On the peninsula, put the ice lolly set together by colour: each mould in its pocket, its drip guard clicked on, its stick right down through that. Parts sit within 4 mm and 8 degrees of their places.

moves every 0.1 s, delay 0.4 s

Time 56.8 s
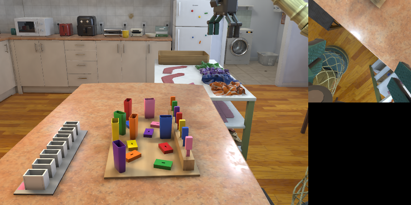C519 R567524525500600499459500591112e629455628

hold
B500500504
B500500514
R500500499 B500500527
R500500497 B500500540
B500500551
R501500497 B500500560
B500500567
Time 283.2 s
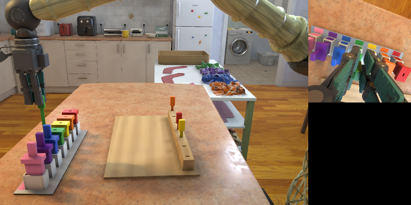C519 R412561437500600499500501600010e528476457

R503505500501500500500
R499506500
R500507500
hold
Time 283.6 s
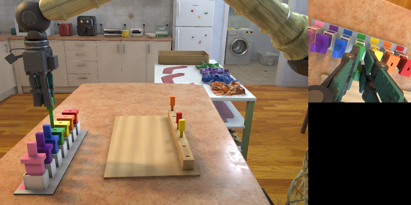C519 R419562437500600499500501600010e532468456

R501503500
hold
hold
R500511500
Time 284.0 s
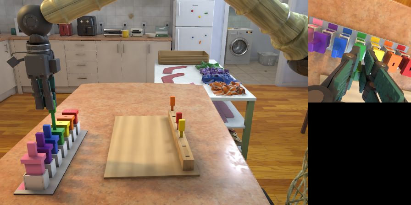C519 R420565437500600499500501600010e532468456

R500521500
R500527500
R500528500
R501525500
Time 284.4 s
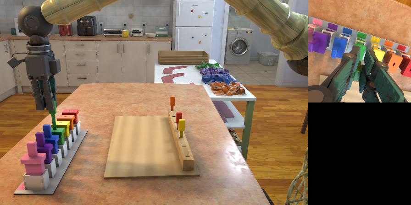C519 R420566437500600499500501600010e532468456

R501521500
R501513500
R501506500
hold
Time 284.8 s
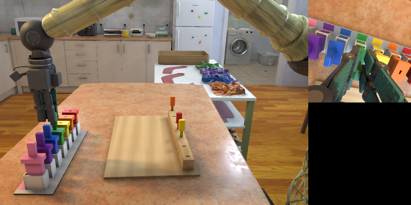C519 R420576437500600499500501600010e530472455

hold
R500504500
R500501500500500500512
hold
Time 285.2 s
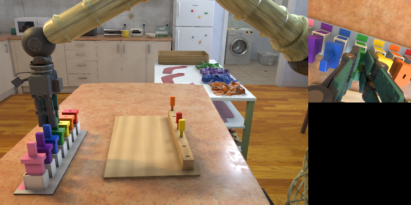C519 R420579437500600499500501600010e529474455

hold
hold
R501495499
R501484499
R501471500
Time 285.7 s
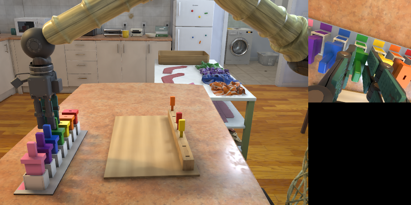C519 R419580437500600499500501600023e529474455

R502457500
R506453500
R522466502500499500500
R541487505
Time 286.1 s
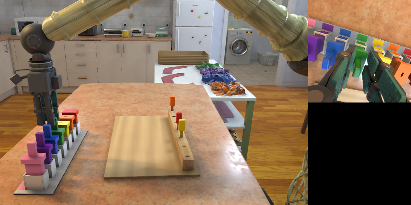C519 R419575437500600499500501600023e530473455

R551500507
R554506506500499500500
R554510506e531468500
R553510506501499499500
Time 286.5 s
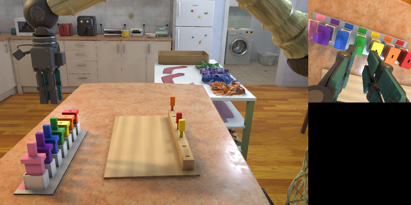C519 R426559438500600499499501600023e536462457

R553510506
R554510507500499499500
R554510507
R553510507500499499500
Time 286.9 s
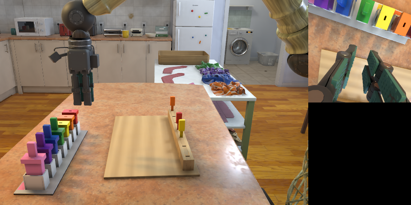C519 R449563441499600499498501600023e551445458

R552510506
R553510505500499499500
R554510506500499499500
R553509507501499499500
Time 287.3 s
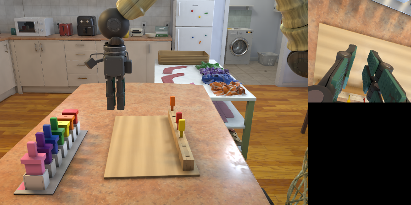C519 R473567444499600499497501600023e564434460

R551509506501499499500
R549509505500499499500
R540508504500499499500
R528505503
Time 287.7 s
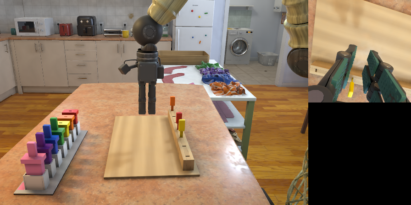C519 R496572447499600499495501600023e575426462

R514503501
R504501500
hold
hold
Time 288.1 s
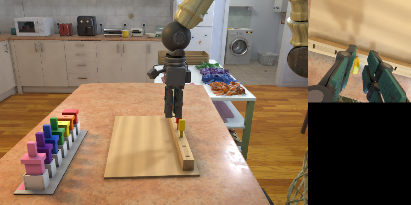C519 R516576450500600500494500600023e585421463

hold
R501510499
R501520499
R500523500
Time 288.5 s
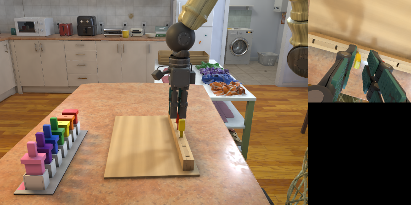C519 R518576450500600500494500600023e586420463

R500520500
R501510500
R501502500
hold
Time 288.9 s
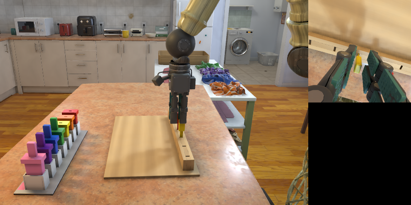C519 R518582450500600500494500600023e583422462

R501500500500499500477
hold
hold
hold
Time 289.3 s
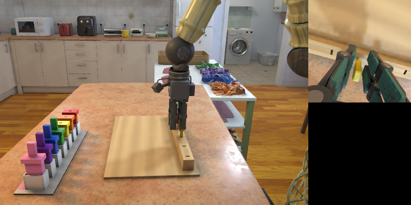C519 R518586450500600500494500600023e578424461

hold
hold
hold
hold
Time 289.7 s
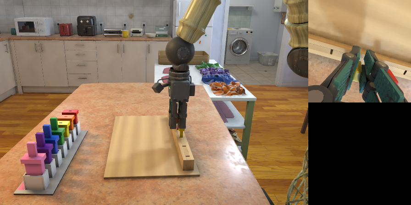C519 R518586450500600500493500600010e578424462

R500486499
R500471500
R501458500
R497453500500501500500
R481461500
R463475500
R450489500500501499500
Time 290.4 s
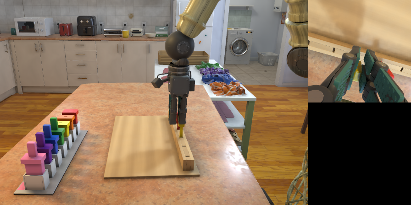C519 R518580450501600500493500600010e583421463

R446496501500501500500
R447497500500501501500
R448496500
R447496500500501501500
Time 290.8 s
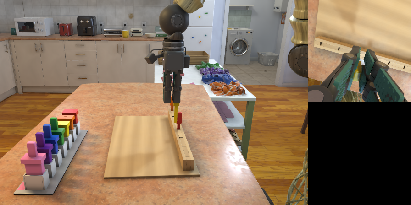C519 R510563450500600500493500600010e591418465

R447498501
R447498501500501501500
R447497500
R448496500500501501500
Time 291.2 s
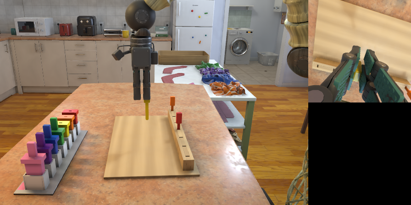C519 R487561450501600500495500600010e576425465

R448496500500502501500
R447497500
R447497500
R447497500499501502500
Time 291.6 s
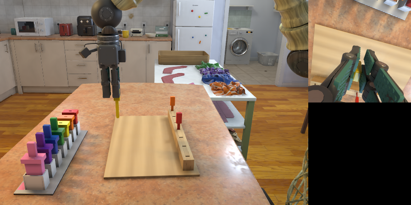C519 R463560450501600500496500600010e561434464

R448497500
R449497500500501501500
R453499499
R467508499500501501500
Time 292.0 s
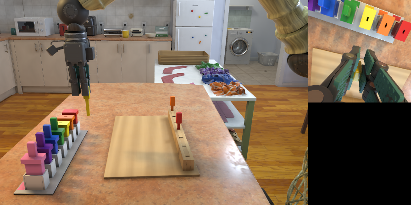C519 R439558450501600500498500600010e547448464

R482515500
R494510500
R500502499
hold
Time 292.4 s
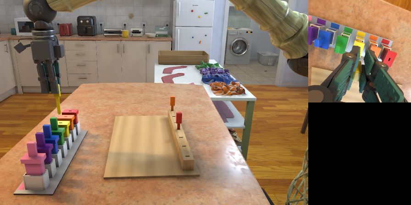C519 R417557450501600500500500600010e532466464

R501499499
R502500499
R509501499
R517502498
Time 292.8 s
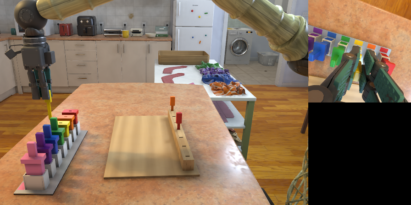C519 R412562450500600499501501600010e528473464

R520502498501499500500
R517501498
R509503499
R503505500
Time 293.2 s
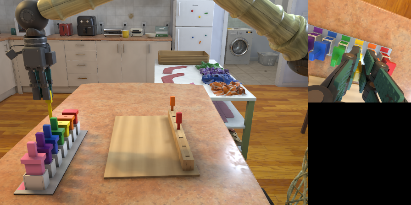C519 R413562450500600499501501600010e529471464

R500507500
R500506499
R501504499
hold
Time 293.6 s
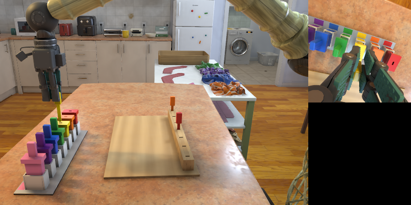C519 R420563449500600500500500600010e533465463

hold
hold
R500510500
R500520500
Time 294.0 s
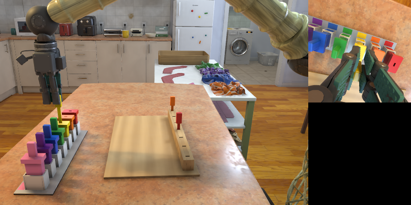C519 R420565449500600500500500600010e532466463

R500526500
R500528500
R501525500
R501521500
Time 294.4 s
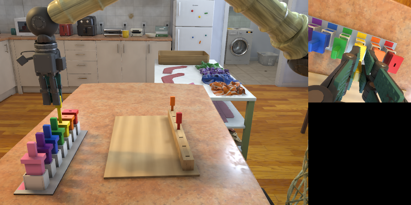C519 R420567450500600500500500600010e532467463

R501513500
hold
hold
R500503500
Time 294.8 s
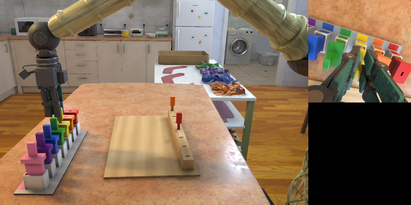C519 R420577449500600500500500600010e529471462

R500501500500500500512
hold
hold
R501499500
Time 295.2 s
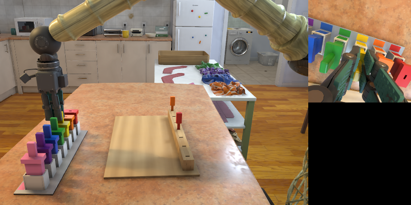C519 R420579449500600500500500600010e529472462

R501496500
R501484500
R501470500
R501457500
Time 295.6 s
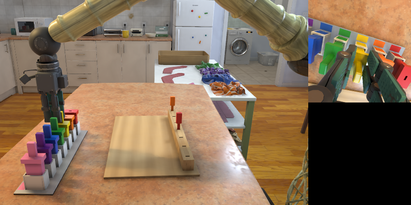C519 R420580449500600500500500600023e529472462

R505452502
R520466511e520470505
R536486521e526463510
R544499527500499500500e527463515
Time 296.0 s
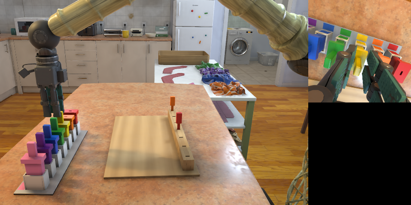C519 R419573450500600500500500600023e531469463

R546505529e526467516
R546509529500499499500
R546509528
R547509528
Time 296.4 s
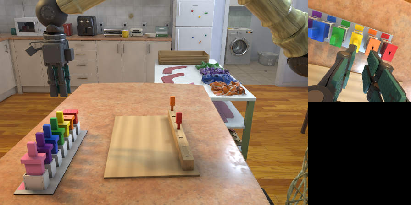C519 R428559455500600500500500600023e539456466

R547508528500499499500
R547508528
R546509529501499499500
R546509528
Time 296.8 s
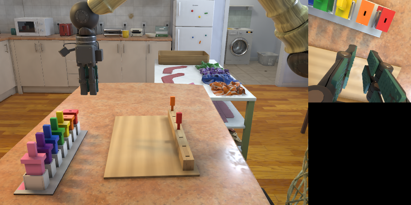C519 R447563468500600499498501600023e551442474

R546508528500499499500
R546508528
R546509529500499500500
R546509528
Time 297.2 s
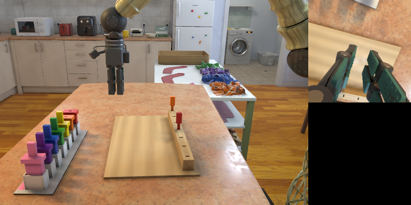C519 R468567480500600500497500600023e561432482

R546508527501499499500
R545508527
R543508526e517492509
R534506521500499499500e512493499
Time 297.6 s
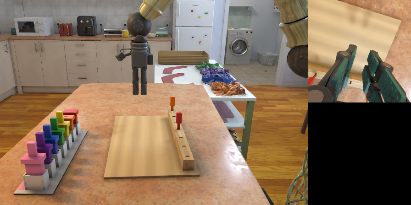C519 R488571494499600499495501600023e571425491

R524504514e507496492
R513502507e502498492
Re500500495
hold
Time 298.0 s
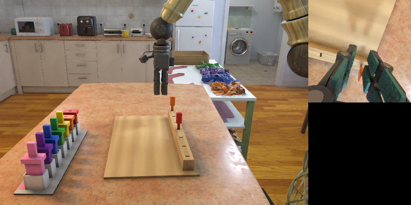C519 R508575506500600499494501600023e580421498

hold
hold
hold
R500510499
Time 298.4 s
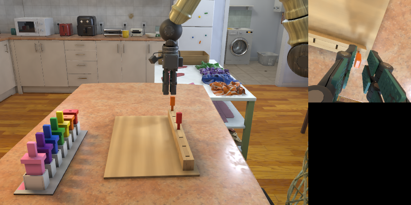C519 R514576510500600499493501600023e583420496

R500520499
R500523499
R500519500
R502510500
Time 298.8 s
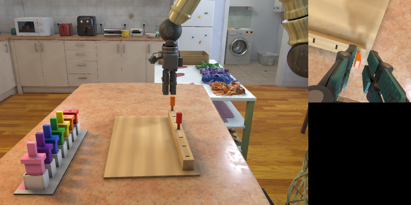C519 R514576510501600500493500600023e582420496

R502502499
hold
R500500500501500500477
R500500500
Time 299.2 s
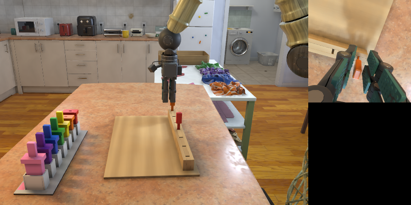C519 R514585510501600500493501600023e575424497

hold
hold
hold
hold
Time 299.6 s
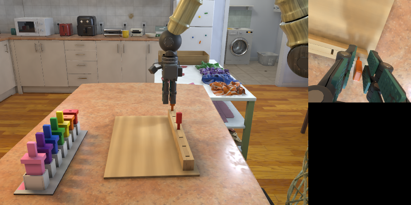C519 R514586510501600500493500600022e574424497

R500486500
R500470500
R501457499e532482487
R498452498e531483469
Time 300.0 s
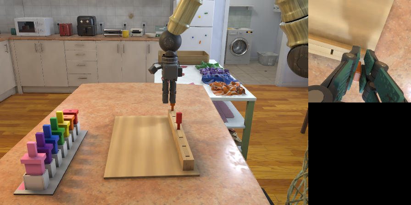C519 R514586510501600500493500600010e574424497

R481461491e511494452
R464476483500501500500e489506454
R453490479e477513469
R450496480499501500500e472515482
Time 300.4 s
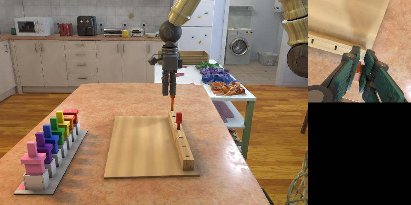C519 R514574510500600500493500600010e583419494

R451497480e472516487
R451497478500501501500e473517489
R451497477500501501500e473518489
R450497478500502501500
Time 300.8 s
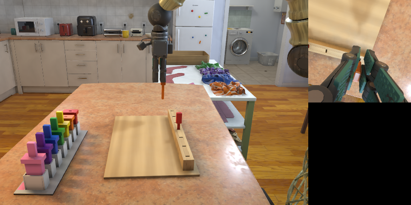C519 R501562503501600501494499600010e582420476

R450497478
R451497478
R451497478499501501500
R451497478
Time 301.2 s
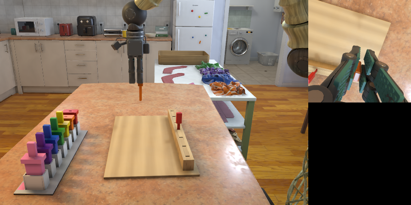C519 R479561494501600500496500600010e570428469

R451497479500501501500e472525498
R451497478500501501500
R451497478500501501500
R451497479500501501500
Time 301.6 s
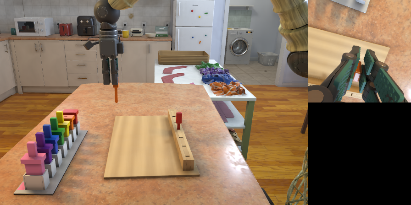C519 R457559484501600500498500600010e558437464

R454497480499501501500
R458498481499501501500
R464500485
R471503488500501501500
